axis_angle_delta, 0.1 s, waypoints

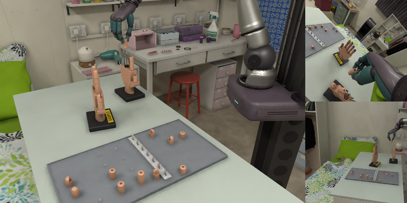R 583 -82 290, 0 1 -100, 73 68 0, 7, tips 14 35 124, 21 62 126, 4 52 124, -12 51 122, -27 53 109. Base. Camera 503 921 528, -3 -89 -46, -100 3 0

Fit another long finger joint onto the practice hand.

position: -0.7 -7.3 -1.6; rotation: 0.08 0.59 -0.80 0.2; gripper: 0.0; thumb: 0.2 1.0 -0.3; index: 0.0 -0.9 -0.3; middle: 0.0 -0.1 0.0; ring: 0.0 0.1 0.0; little: 0.0 0.1 0.0
base: 0.0 0.0 0.0
